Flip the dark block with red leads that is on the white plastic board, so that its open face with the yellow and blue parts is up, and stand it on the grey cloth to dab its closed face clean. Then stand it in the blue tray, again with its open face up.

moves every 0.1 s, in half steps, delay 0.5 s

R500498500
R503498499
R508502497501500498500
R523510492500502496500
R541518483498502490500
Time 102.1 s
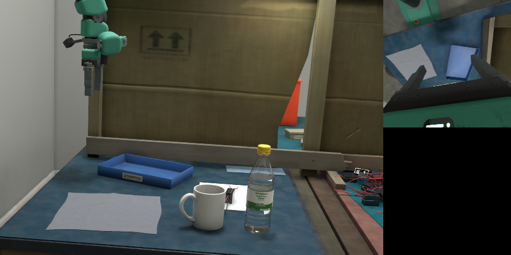C512 R429558645500600500506500600110e384459623

R555526477499504486500
R561530474499504486500
R567532472499504486500
R570534471499504484500
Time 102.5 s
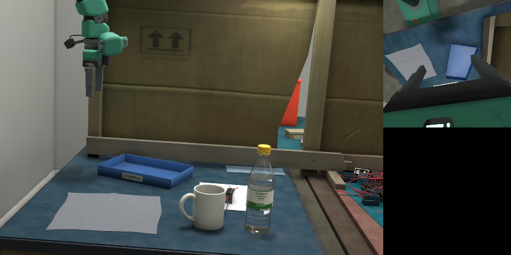C512 R431558644501600500506500600110e385459623

R569532473500504482500
R569530473498504483460
R567532472498504483460
R569534473498504483460
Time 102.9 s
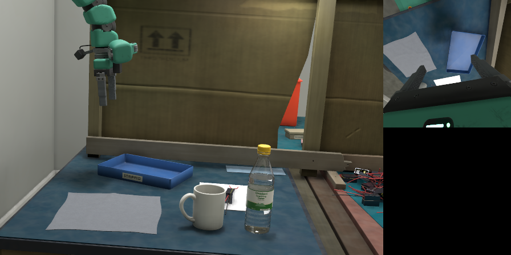C512 R443564639510600499509500600110e391463623

R565532471498504483473
R567530472499504481500
R565532471498504483500
R567534472498504483500
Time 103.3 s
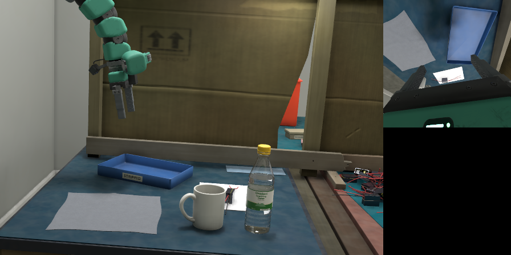C512 R459572634520598497512500599102e399469622

R567534472498504483500
R569532473498504483500
R566532474498504483500
R569532473498504483500
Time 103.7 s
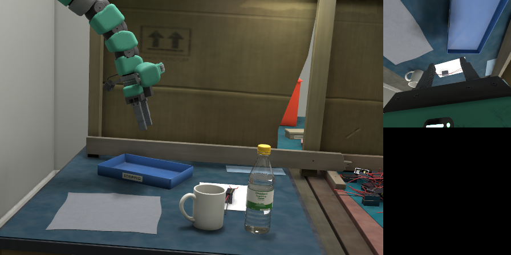C512 R474579627531595495515500599060e408477621

R569528473498504483500
R566532474498504483500
R567534472498504483500
R570534474498504483500
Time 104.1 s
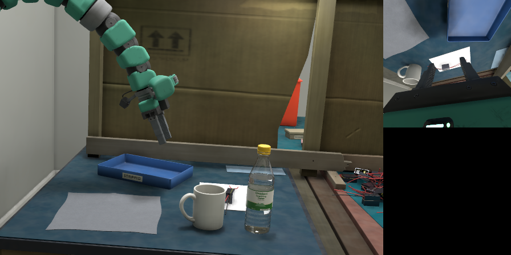C512 R489587622541591492517501598060e417486621

R572546470498504483500
R576558472498502483500
R566560478499502486500e537586463
R550552486502502488500e534570466
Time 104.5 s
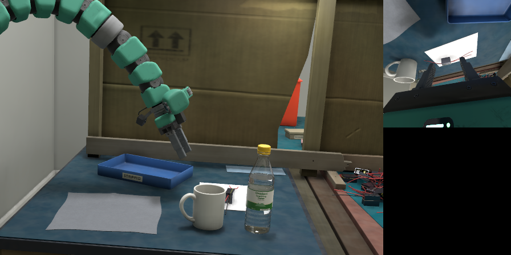C512 R504595615550586489521501598060e425497620

R529536493e518552471
R514516494
hold
hold
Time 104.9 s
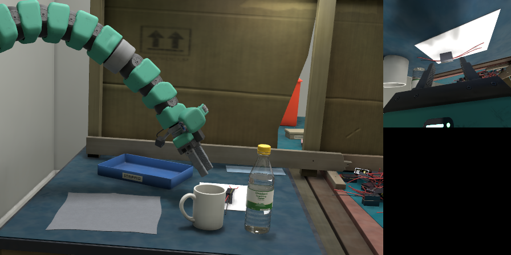C512 R520606609558580484524502597060e434514615

R498496499
hold
hold
hold
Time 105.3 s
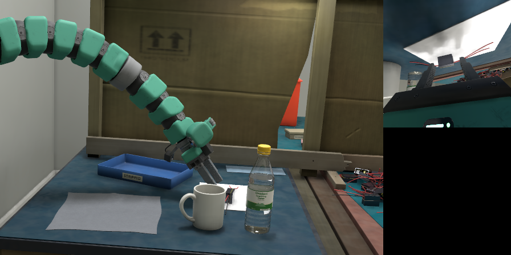C512 R526613607561578484525500597060e439525609

hold
R499494502
hold
R497496501
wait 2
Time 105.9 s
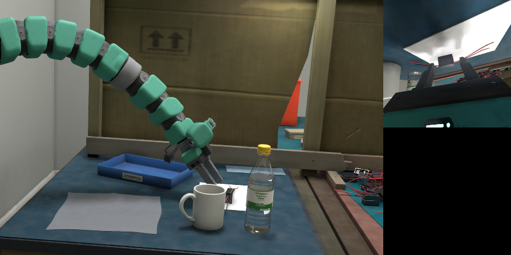C512 R526613607561578485525500597060e439526609

R505502496500498500500
R511506492
R519514485500496500500
R525520484
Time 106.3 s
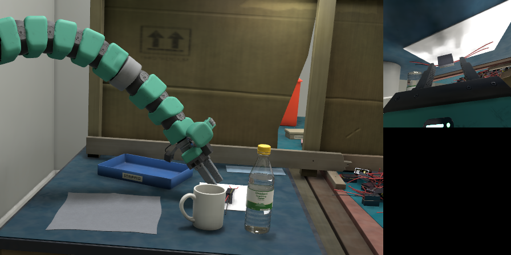C512 R526613607561578485525500597060e439525609

R524524485500496500500
R518524491
R514514496
R508506497
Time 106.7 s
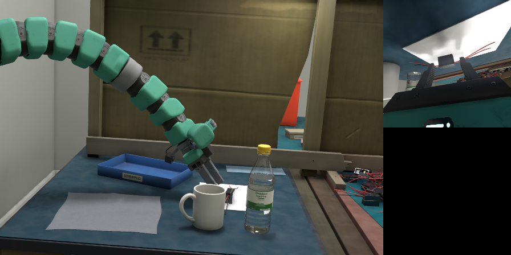C512 R527614606561578485524500597060e440527607

hold
R498500499
hold
R498498499501500498473
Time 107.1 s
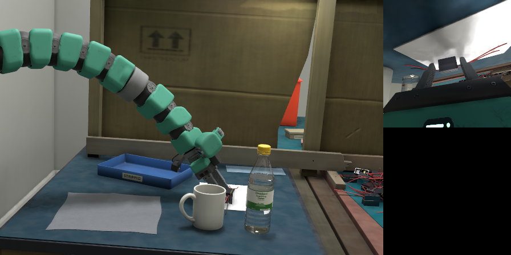C512 R532619604561578486521500598060e444533601

hold
hold
hold
hold
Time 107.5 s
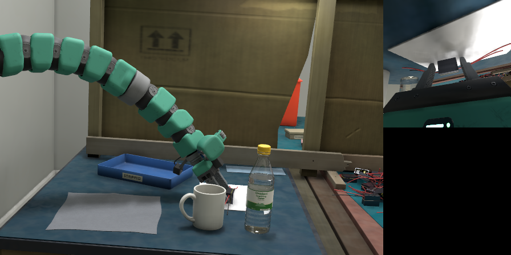C512 R534620604561578487521500598060e445535600

hold
R499496502
R499488502
R497476501
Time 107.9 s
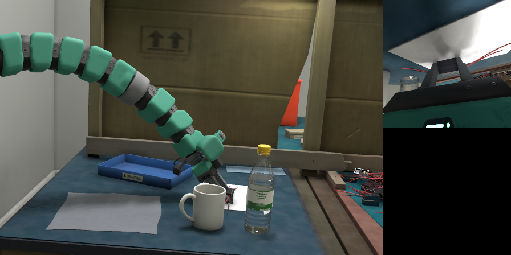C512 R534620603562577487521500598044e445535600

R494452499500502504500
R488432501501506507500
R472428506501514514500
R456444511504520522500
R448466513507524526500
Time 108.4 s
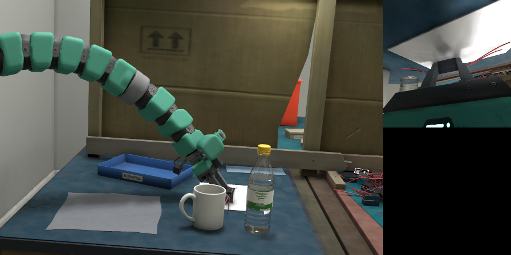C512 R534619604562577487521499598044e445534601

R443482513510526528500
R442494515512526529500
R441496514512526529500
R442498512515528528500
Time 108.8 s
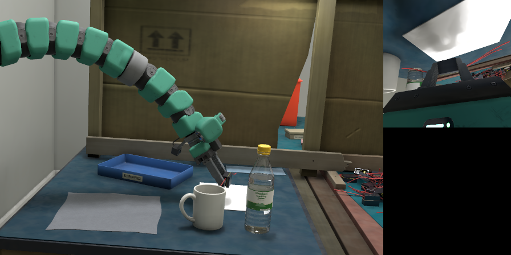C512 R529607604555582484528500596044e443523604

R440498511515528528500
R443498510517526527500
R442500512518526525500
R442498512518526525500
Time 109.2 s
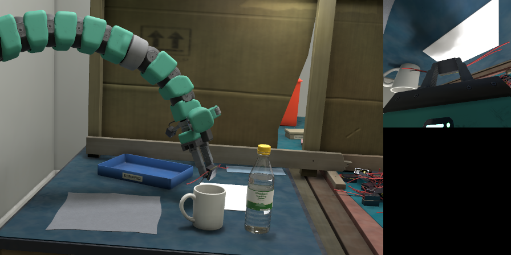C512 R517604607535592483546499589044e442515607

R441498509519526524500
R443496510522526523500
R444494511523526521500
R444494511523526521500
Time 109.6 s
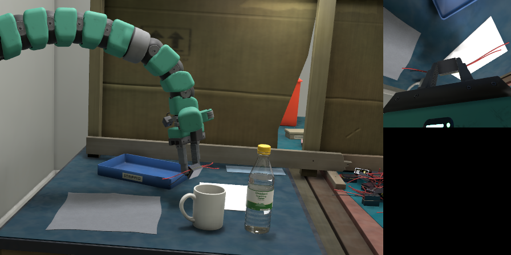C512 R505604609515598490563499578044e443511605

R443496510524526519500
R443496510525526518500
R441496509525526518500
R443496509526524516500
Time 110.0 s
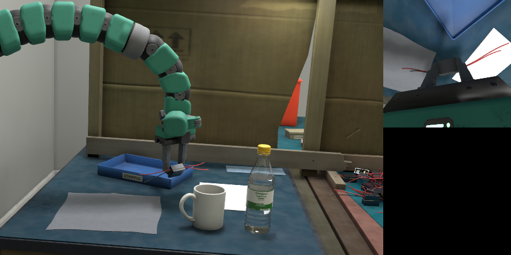C512 R492604612498600504577499564044e443507601

R443496509527524514500
R446494508526526511500
R443496509527526510500
R443496509528524508500
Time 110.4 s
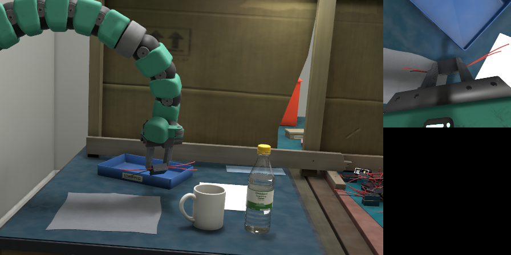C512 R480604614488596524588499547044e442503594

R444496507528524508500
R442500508528526508500
R444510507529526504500e467530421
R444526507528524503500e471554414
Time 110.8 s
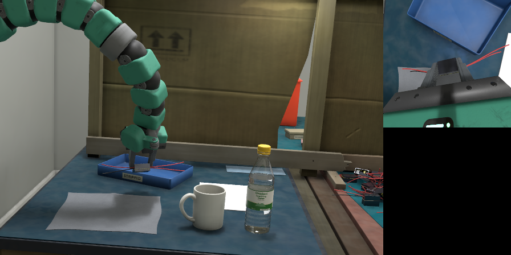C512 R468604616487588545596499528044e438501584

R450544505526520502500
R464548504517514502500
R478548502508508502500
R490532502
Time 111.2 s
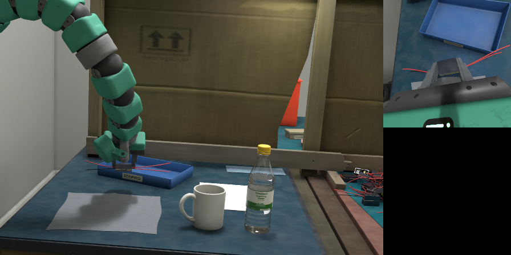C512 R456605618495576565600499509044e431502569

R498516499
R498504499
hold
hold
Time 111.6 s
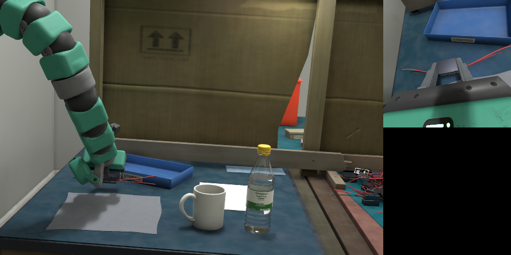C512 R447614619504564577600500495044e425517551

hold
R500500500
R500504500
R500508500
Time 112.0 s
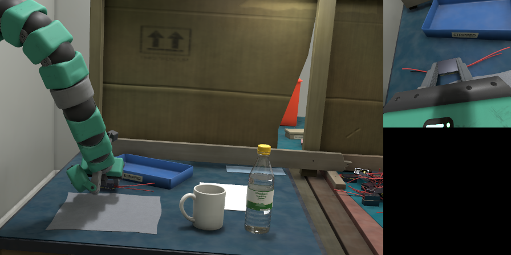C512 R447618619504563577600500495044e426523549

R498508499
R498508499
R500508500
R500498500499500502513
hold
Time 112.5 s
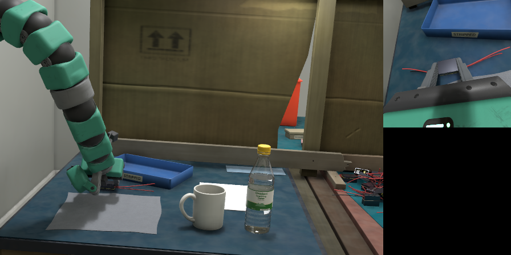C512 R447619619504563577600500495044e426523549

hold
hold
hold
hold
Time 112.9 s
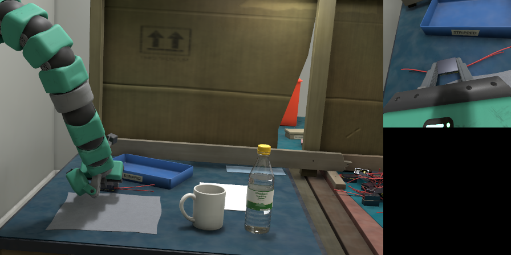C512 R447620619504563578600500495044e426525549

R498496499496500498500
R498494499489500499500
R499494502478500500500
R499494502468500501500
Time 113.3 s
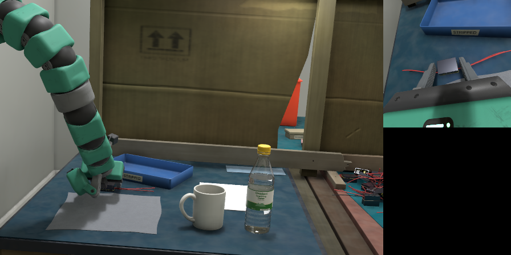C512 R447620619504563577600501495057e426525549

R500492500463500501500
R499490502462500503500
R496494503462500503500
R497496501462500503500
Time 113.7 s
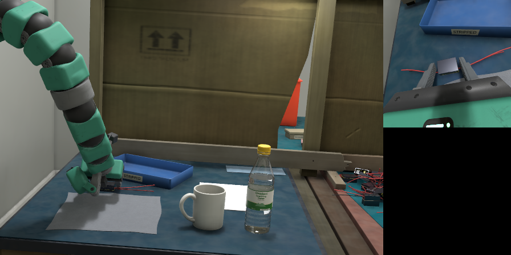C512 R447620619504566575600500494057e426522551

R499494502462498503500
R499494502461498502500
R497496501461500502500
R497498501462500503500
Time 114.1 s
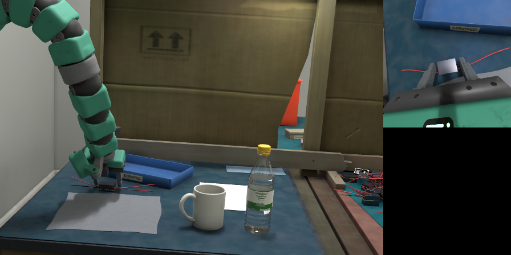C512 R447619619504583556600500494057e427509568

R497500501462500503500e467510618
R499500502462500503500e468516603
R502498501463500501500
R499500497463500501500
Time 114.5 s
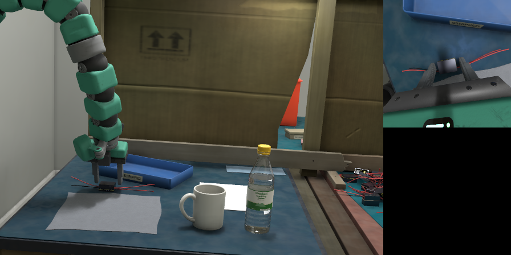C512 R447618619502595530600499495057e424500597

R498502499465500502500
R498504499464500504500
R496504498464500504500e483546545
R497506496463500501500e498538533
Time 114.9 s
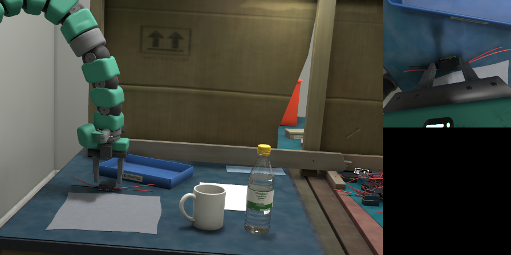C512 R447618619500600502600500494057e417501623

R507496499463500501500e514534525
R505498498465500502500e515534519
R499506497465500502500
R502504496467500503500e525544513
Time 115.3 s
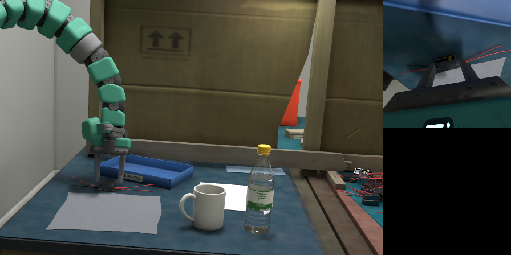C512 R447619618498596473600500494057e408511641

R502502496474500502500
R502502496484502501500
hold
hold
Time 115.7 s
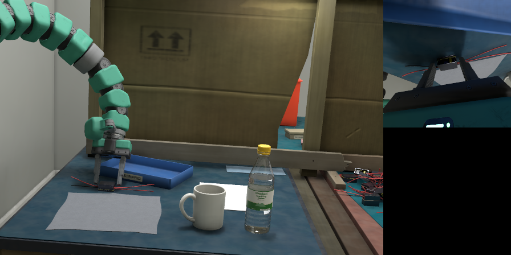C512 R446620618497585447600500494057e409519647

hold
R499496502
Re501494507
R499496497
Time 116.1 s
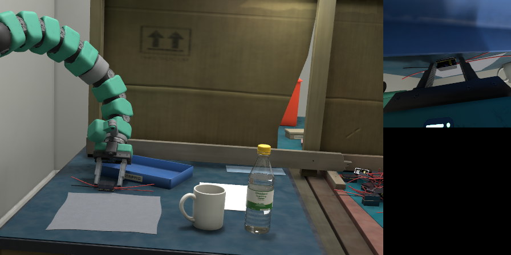C512 R447621617496572431600499494057e413528649

R498496495
R497496492e503494506
R497496492e505494507
Re503496504
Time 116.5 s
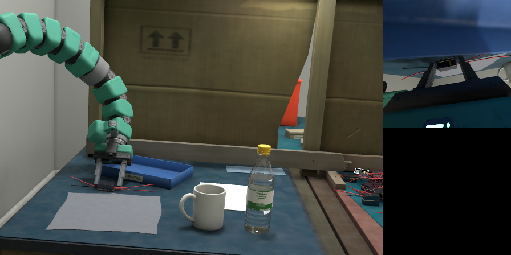C512 R447621617496572431600499494057e413528649

hold
hold
R498498499500500500476
hold
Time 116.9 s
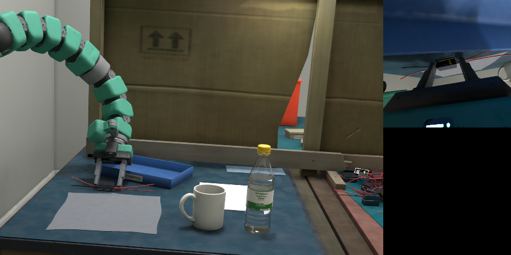C512 R447621616496572431600500494057e413526651

hold
hold
hold
R500494500
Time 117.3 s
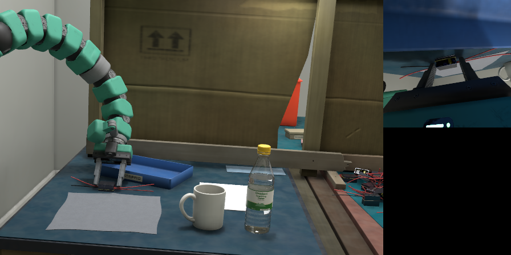C512 R446621616496572431600500494057e414526651

R500488500
R499476497503500499500
R499464493507500499500
R501460480516502499500
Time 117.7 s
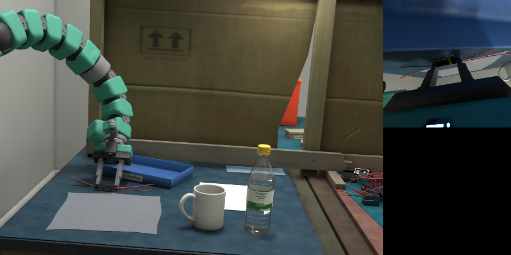C512 R446621615496572431600500494044e414526651

R505466473526504498500
R505478469531506496500
R504488466534504495500
R505494464536504496500
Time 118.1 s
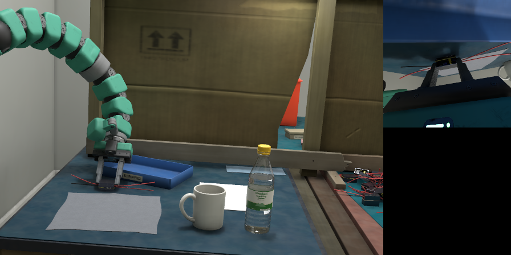C512 R447619615496573432600499494044e413523651

R507494465536504496500
R505494464534504495500
R504494466534504495500
R503498463536506496500
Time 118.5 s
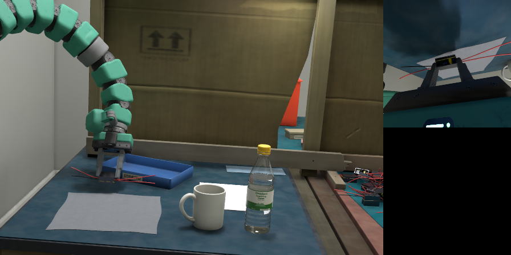C512 R447612610496584447600500491044e413510644

R507496465535506494500
R503496463535504494500
R503496463535504494500
R505496464537506495500
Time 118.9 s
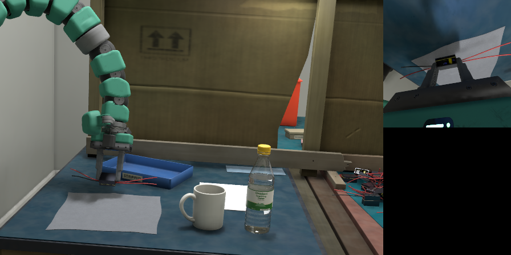C512 R449612602497596472599499488044e418499625

R507494465537506495500
R506496463535504494500
R506498463536504492500
R505498464536506492500
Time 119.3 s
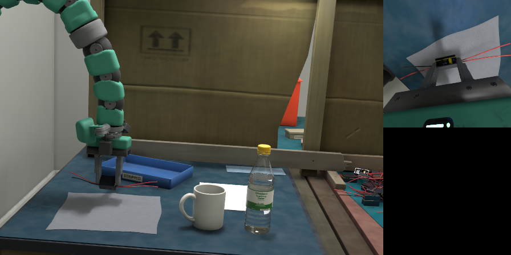C512 R450612595501600498599499485044e422493596

R503496463536506492500
R503498465536504492500
R504502466536504492500
R503514468535504494500
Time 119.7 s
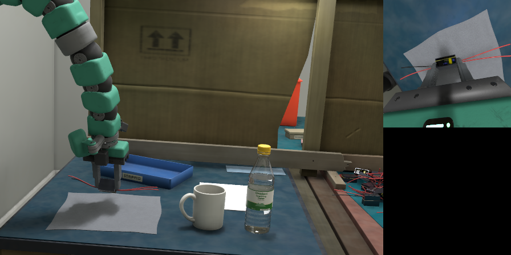C512 R451612587505597525598500481044e420496563

R502522470531504493500
R500524479523504494500e487556461
R500522487511502497500
R499516497504500500500
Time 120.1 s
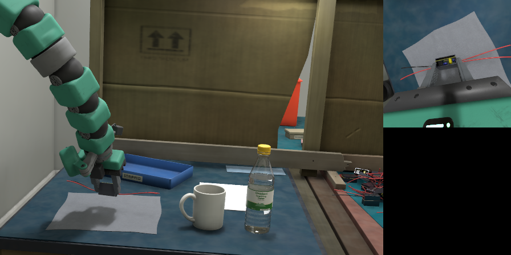C512 R452611580512586550598499478044e411507534

R500506500
hold
R500498500
hold
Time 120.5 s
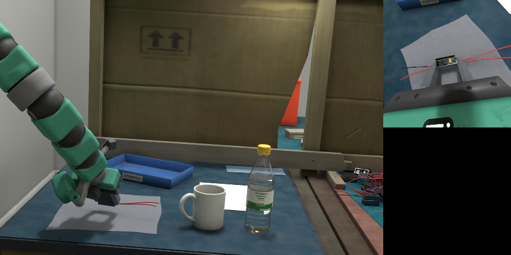C512 R453615573518571568597499475044e404522520

hold
hold
R500500500e509500500
R500506500e513500500
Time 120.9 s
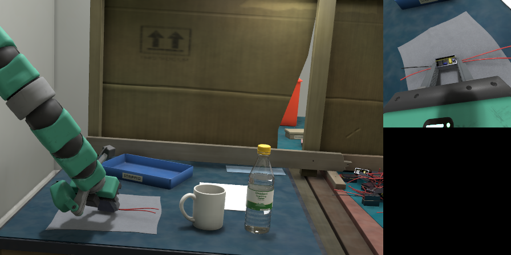C512 R453618573518569570597500475044e405525520

R497508501e512504499
R497508501e509506500
R497508501e504506500
R498508499e504510500
R500498500
hold
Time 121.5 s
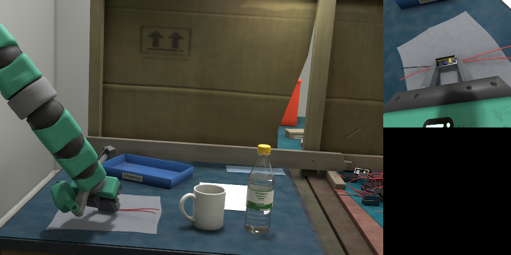C512 R454619573518569570597500475044e406525520

hold
R497498501
hold
hold
